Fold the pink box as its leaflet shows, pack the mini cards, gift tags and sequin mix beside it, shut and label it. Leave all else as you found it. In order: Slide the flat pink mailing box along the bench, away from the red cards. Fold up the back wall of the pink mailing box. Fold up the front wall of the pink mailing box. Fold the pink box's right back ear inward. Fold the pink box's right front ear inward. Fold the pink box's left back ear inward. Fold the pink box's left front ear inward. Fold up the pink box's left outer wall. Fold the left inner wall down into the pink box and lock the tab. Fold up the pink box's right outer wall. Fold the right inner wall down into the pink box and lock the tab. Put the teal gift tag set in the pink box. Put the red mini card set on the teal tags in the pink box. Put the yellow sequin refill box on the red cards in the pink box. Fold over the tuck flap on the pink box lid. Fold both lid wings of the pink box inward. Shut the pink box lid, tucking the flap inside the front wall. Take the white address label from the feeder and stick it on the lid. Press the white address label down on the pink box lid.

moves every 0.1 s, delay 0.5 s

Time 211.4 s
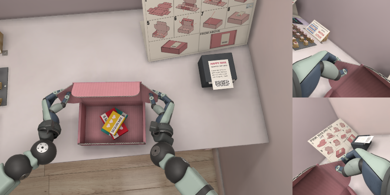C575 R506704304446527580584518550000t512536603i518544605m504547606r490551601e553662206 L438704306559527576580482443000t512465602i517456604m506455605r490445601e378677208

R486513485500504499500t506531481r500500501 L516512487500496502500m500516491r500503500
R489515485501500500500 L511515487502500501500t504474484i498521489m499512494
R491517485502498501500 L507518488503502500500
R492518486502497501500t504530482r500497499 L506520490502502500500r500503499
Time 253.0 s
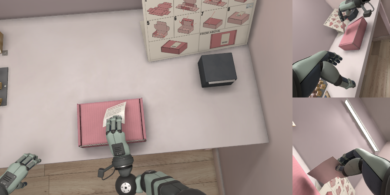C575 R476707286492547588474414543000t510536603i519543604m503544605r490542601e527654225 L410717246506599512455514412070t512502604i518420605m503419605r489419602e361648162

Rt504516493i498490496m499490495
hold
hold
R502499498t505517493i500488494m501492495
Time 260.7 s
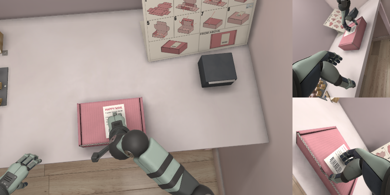C575 R476727280503599488473512596058t512508605i518577605m503578605r489571602e534679227 L410716245506599512455514412070t512502604i518420605m503419605r489419602e361648162

R502504497m500492500 L501499499
R501498497m500494500
R501491496499500500500e499488501
R500491491503502501500m500501500e507489501
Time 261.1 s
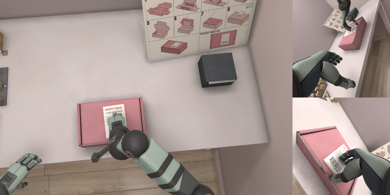C575 R476727280503599488473512596053t512508605i518571605m504575606r489571602e534679227 L410717245506599512455514412070t512502604i518420605m503419605r489419602e361648162

R500496483507504502500m500503500e513496500
R500500479509506502500m500504500e514501500
R499501480509506502500e509499500
R499508486e505498500
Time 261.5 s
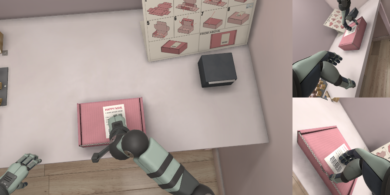C575 R477726279504599487473514595048t512508605i518571605m504567605r489571602e534677227 L410717246506599512455514412070t512502604i518420605m503419605r489419602e361648162

R500514494e503499500
R501511499e501498500
hold
R502498499500500500500
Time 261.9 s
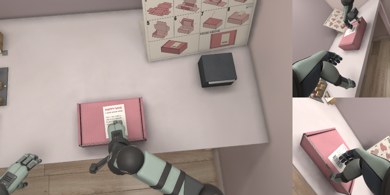C575 R476725272501600499480501598050t512508605i518570605m504570605r489571602e540676227 L410716245506599512455514412070t512502604i518420605m503419605r489419602e361648162

R501491501i499501500e498486500
R499490520e493476502
R496493539
R497503532
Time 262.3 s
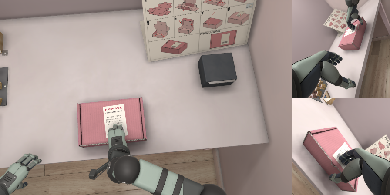C575 R476729271500600501481499598049t512508605i518570605m504570605r489571602e541674227 L410716245506599512455514412070t512502604i518420605m503419605r489419602e361648162

R499511513
R501510501
hold
R502499498i501500500
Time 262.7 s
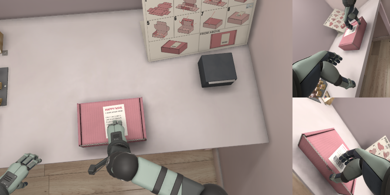C575 R475726279500600500482500598050t512508605i517571605m504571605r489571602e538668227 L410716245506599512455514412070t512502604i518420605m503419605r489419602e361648162

R502493501
R500491515
R498494528
R498503523
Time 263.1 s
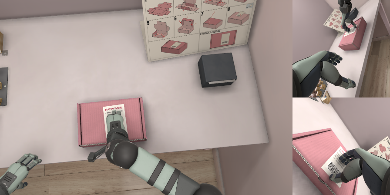C575 R474728283500600501481499598050t512508605i517571605m504570605r489571602e536669227 L410716245506599512455514412070t512502604i518420605m503419605r489419602e361648162

R499511509
R501510500
hold
R502500497m500501501
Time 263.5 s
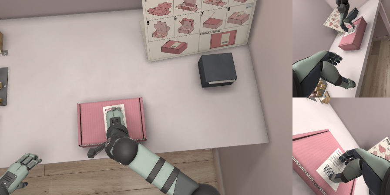C575 R474726289500600500481500598050t512508605i518571605m504571605r489571602e532667227 L410716245506599512455514412070t512502604i518420605m503419605r489419602e361648162

R502494498
R501492498i499499500
R501494498
hold
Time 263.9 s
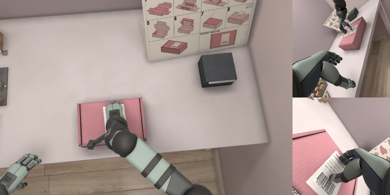C575 R473728292500600501481499598051t512508605i518571605m504571605r489571602e531668227 L410716245506599512455514412070t512502604i518420605m503419605r489419602e361648162

hold
R506484489502495501500t500498499i500503500m500502499r500503500
R512469478504491502500t500494499i500506500m500505499r500506500e537492499
R522468470506489503500t500491500i500509500m500509500r500509500
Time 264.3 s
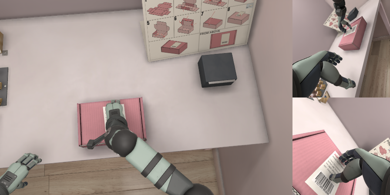C575 R474726292500600500481500598050t512508605i517571605m504571606r489571602e531666227 L410717246506599512455514412070t512502604i518420605m503419605r489419602e361648162

R530477467506488502500t500489500i500511500m500511500r500510500
R534483466505488502500t500490500i500507501m500510500r500509500
R535485466505488502500i500506500
R535486466505488502500
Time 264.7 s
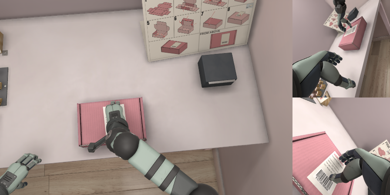C575 R475720288499600503475497597054t512506604i517573605m504573605r489574602e539664227 L410717246506599512455514412070t512502604i518420605m503419605r489419602e361648162

R533486468505489502500e548506477
R521491480503493501500e528505485
hold
R500501499
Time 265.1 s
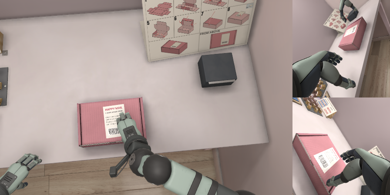C575 R488712274494599511459487590079t512493604i517585606m504585605r489585602e563663222 L410716245506599512455514412070t512502604i518420605m503419605r489419602e361648161

hold
hold
hold
hold
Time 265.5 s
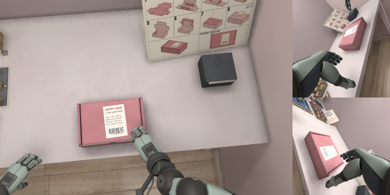C575 R497708266491598515450482585079t512493604i517584606m504586605r489585602e576664215 L410716245506599512455514412070t512502604i518420605m503419605r489419602e361648162

hold
hold
hold
hold
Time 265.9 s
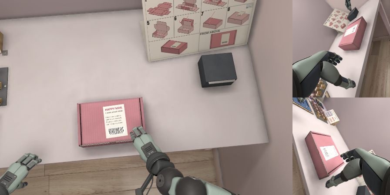C575 R497708266491598515450483585079t512493604i517584606m504586605r489585602e576664215 L410716245506599512455514412070t512502604i518420605m503419605r489419602e361648162

hold
hold
hold
hold
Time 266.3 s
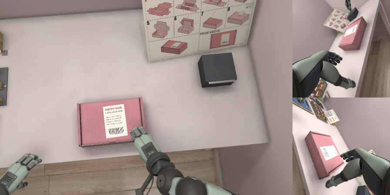C575 R497708266491598515450483585079t512493604i517584606m504586605r489585602e576664215 L410717245506599512455514412070t512502604i518420605m503419605r489419602e361648162

hold
hold
hold
hold
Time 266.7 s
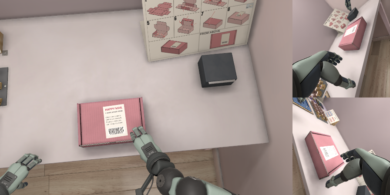C575 R497708266491598515450483585079t512493604i517584606m504586605r489585602e576664215 L410716245506599512455514412070t512502604i518420605m503419605r489419602e361648162

done
